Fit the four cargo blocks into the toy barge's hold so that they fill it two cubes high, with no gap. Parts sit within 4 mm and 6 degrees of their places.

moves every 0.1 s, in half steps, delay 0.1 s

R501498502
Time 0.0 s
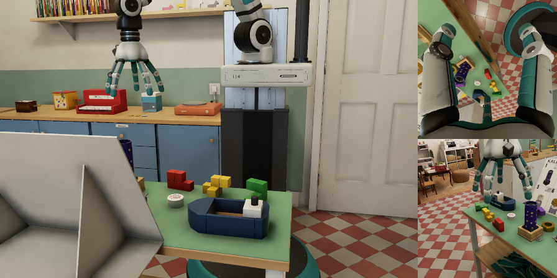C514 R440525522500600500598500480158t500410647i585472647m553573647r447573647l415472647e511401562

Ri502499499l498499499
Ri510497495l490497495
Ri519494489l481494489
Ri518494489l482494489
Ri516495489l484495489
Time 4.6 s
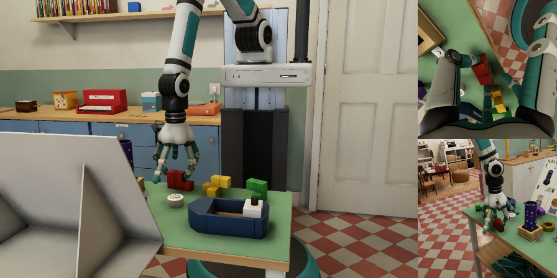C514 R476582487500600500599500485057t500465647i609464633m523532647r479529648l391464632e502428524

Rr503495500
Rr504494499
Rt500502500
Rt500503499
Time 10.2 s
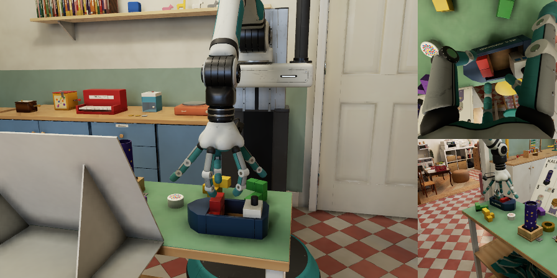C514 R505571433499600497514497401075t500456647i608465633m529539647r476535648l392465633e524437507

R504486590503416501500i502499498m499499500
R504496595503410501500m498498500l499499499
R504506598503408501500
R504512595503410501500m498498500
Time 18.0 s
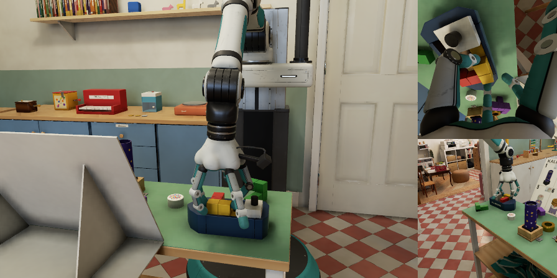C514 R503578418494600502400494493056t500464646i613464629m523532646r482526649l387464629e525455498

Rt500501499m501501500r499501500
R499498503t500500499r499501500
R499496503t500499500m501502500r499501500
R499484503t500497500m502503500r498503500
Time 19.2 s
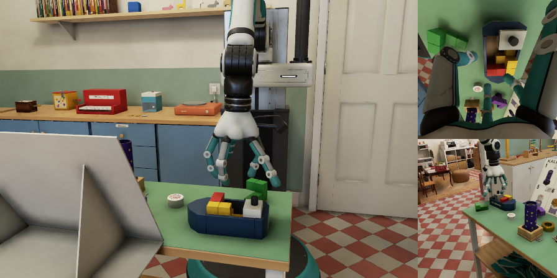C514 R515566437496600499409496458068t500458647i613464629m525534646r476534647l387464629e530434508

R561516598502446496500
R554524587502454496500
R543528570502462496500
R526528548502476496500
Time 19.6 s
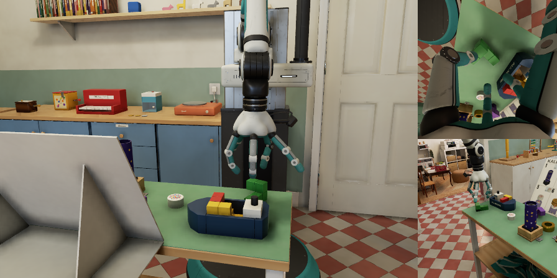C514 R528571456499600499431499428068t500458647i613464629m525534646r475534647l387464629e535424514

R514524525502488499500
R504516509
hold
hold
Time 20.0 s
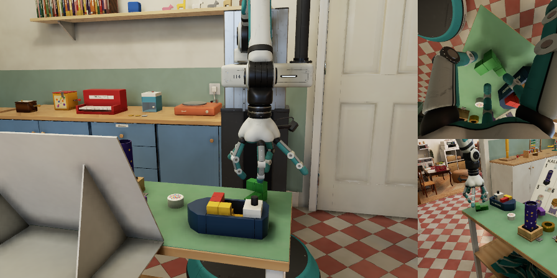C514 R531575461499600500438500422068t500458647i613464629m525534646r475534647l387464629e537425513

hold
hold
R498510501499500498500t500502500m499499500r501498500
R496522500t500505500m497496500r503495500
R496528500t500508500m495494500r505492500
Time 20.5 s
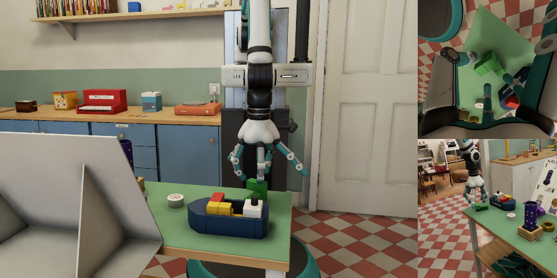C514 R531577461500600500437500422066t500459647i613464629m525534646r476534647l387464629e536426513

R498526501t500510500m494492500r507491500
R499516503t500510500m493491500r505494499
Rt500505500m497496500r504495499
Rt500504500m497496500r503496500
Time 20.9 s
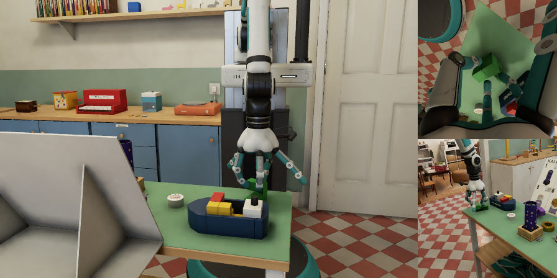C514 R531582460500600500437500422044t500471647i613464629m518525647r482525647l387464629e536430510

Rt500503499m499498499r502497499
Rt500501500m500499500r500499500
Rt500503500m498497500r501498500
Rt500504501r502497501
Rt500505500m497497500
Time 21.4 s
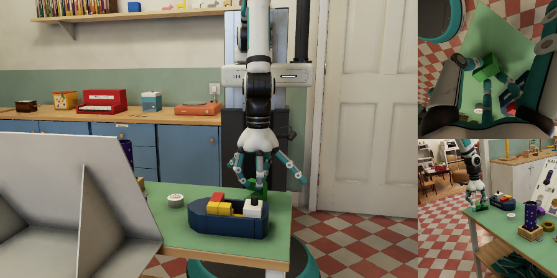C514 R531582460500600500437500422038t500474646i613464629m517522646r484522646l387464629e536430510

Rt500505500m497496500r503496500
Rt500506500r504495500
Rt500505500m497496500r504495500
Rt500502499m499499500r501498499
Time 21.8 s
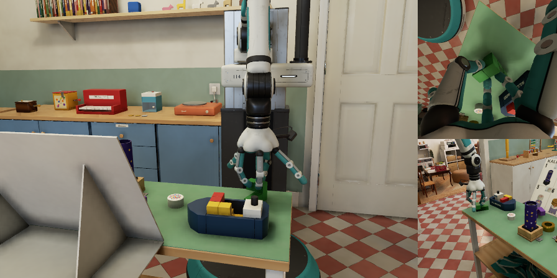C514 R531582460500600500437500422028t500479647i613464629m513519647r487518647l387464629e536429510

R498500501t500515491i497501503m493490493r507488492l502500501
Rt500526482i495501504m487481486r513479484l504501504
R498496501t500533475i494502505m484476481r517474479l506502505
R498484501t500531476i494502505m487476483r514475481l506502505
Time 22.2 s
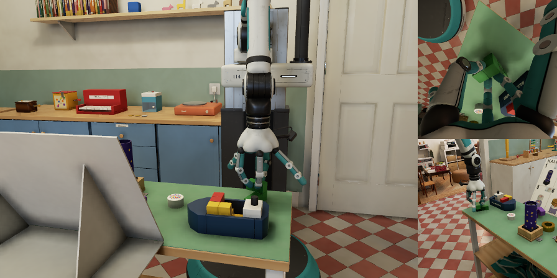C514 R531582460500600500437500422023t500481646i610464631m510517645r490517646l389464631e536430510

R498468501500496500500i494502505m490477485l506502505
R493448493500480500500i494502505m492476485r510474483l506502505
R485436481500462500500i494502504r509474483l506502504
R478438469500442500500i494502504l506502504
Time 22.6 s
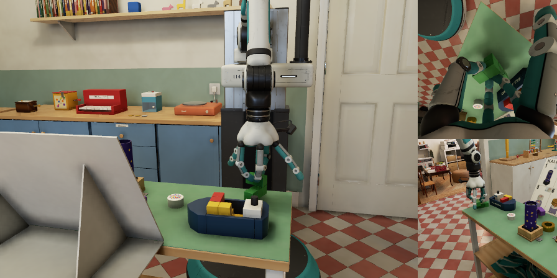C514 R530576460500600500442500418021t500482646i603467637m508517644r493517645l396466637e536426513

R472448461500426500500i493502504m493475485r508473483
R468458459500418500500i493502504l506502503
R467466457500416500500i493502504m494475485l505502503
R470472457500416500500i494502503r507473483l505502503
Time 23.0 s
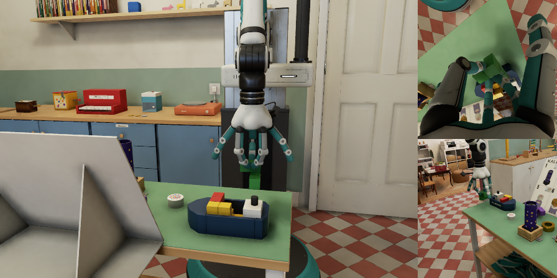C514 R525564452500600500490500401020t500482646i596469642m508517644r493517645l403468641e534423516

R470478457498416501500l505502503
R469482456498416501500
R469486456500416500500m495475486r506473484l502500501
R470492457500416500500
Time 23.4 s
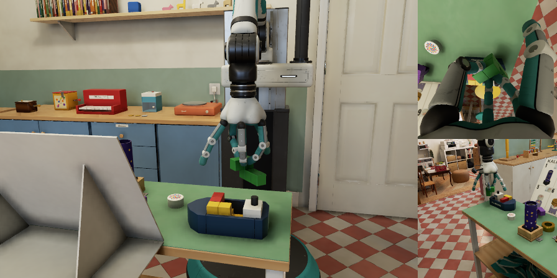C514 R518560442500600500550500414020t500482646i590471645m508516644r492516645l409471645e531425514

R471498459498418501500i499500501m496475486r505473484l501500500
R472506464498424501500
R477514468498436501500t500532476m497475486r504473484
R485520481500460500500
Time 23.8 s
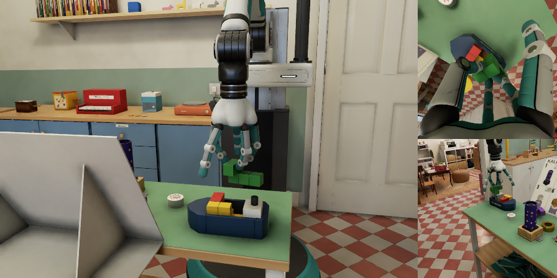C514 R512560433500600500591500457020t500481646i590471645m508516644r492516645l410471645e528431510

R493522493500480500500
R497512499m498475486r503473484l501500500
hold
R499498503m499475487r502472485
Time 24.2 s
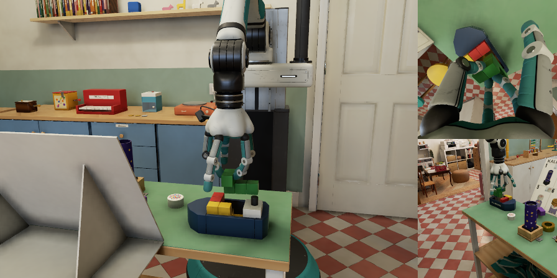C514 R510564429500600500597500477020t500481646i589471646m508516644r492516645l410471645e527436507

hold
hold
Rm500475487r501472485
R498498501501500502500
R497500499502500503500m501474487r500472485
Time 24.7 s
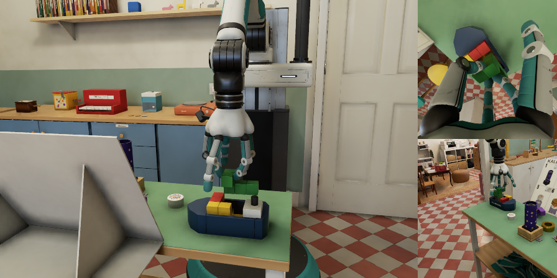C514 R510564430500600500597500476020t500481646i589471646m508516644r492516645l411471645e527436507

R499504498
R500510500501500502500
R499516503m502474487r499472485
R499520503
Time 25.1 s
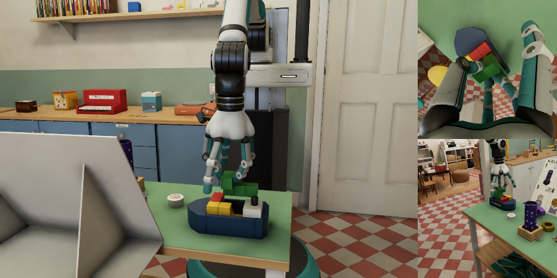C514 R510565429498600501597502476020t500481646i589471646m509516644r492516645l411471645e527438506

R498526501500500500500m503474487r498472485
R498532501
R499530503
R499522506t500533475m504474488r497472486
